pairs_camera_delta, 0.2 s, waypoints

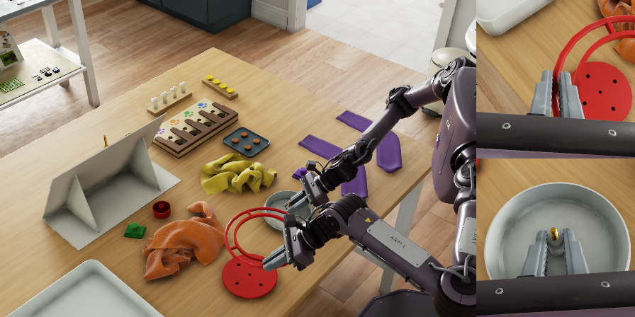R 161 154 1794, -76 59 28, -21 -63 75, 16. L 76 262 1424, -71 56 43, -5 -65 76, 7. Base. Camera 2112, 0 -77 -64

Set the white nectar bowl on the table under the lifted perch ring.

R: position x=+1 y=+4 z=+4 grip=-16 | L: position x=+0 y=+0 z=+0 grip=-7 | base forward=+0 left=+0 turn_left=+0.0
